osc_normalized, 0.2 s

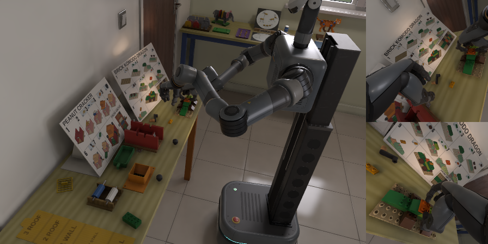R 510 -200 51, -2 -14 -99, 95 -31 2, 14, tips 17 25 108, 26 66 109, 6 45 65, -14 42 57. L 580 22 171, 1 1 -100, -75 66 0, 30, tips 17 -24 123, 26 -70 125, 6 -70 124, -13 -40 66. Camera 424 1286 977, 5 -81 -59, -99 -12 7

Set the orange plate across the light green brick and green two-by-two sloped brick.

[-0.003, -0.009, -0.006, 0.000, 0.001, -0.049, 1.00, 0.000, 0.000, 0.000, 0.000, 0.000, 0.000, 0.000, 0.000, 0.000, 0.000, -0.006, 0.007, 0.000, 0.000, 0.000, 0.000, 0.000, 0.000, 0.38, 0.000, 0.000, 0.000, 0.000, 0.000, 0.000, 0.000, 0.000, 0.000, 0.000, 0.000, 0.000]
